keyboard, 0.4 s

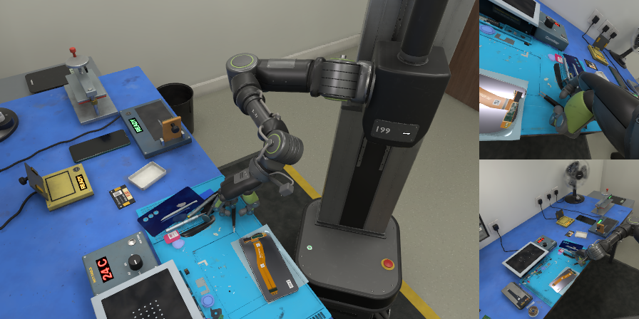R -19 727 575, 0 99 -13, -100 0 -1, 10, tips 18 33 98, 21 68 97, 7 50 70, -12 46 63, -26 44 58. Camera 1502, -1 69 73, 100 1 0

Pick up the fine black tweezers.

> f10
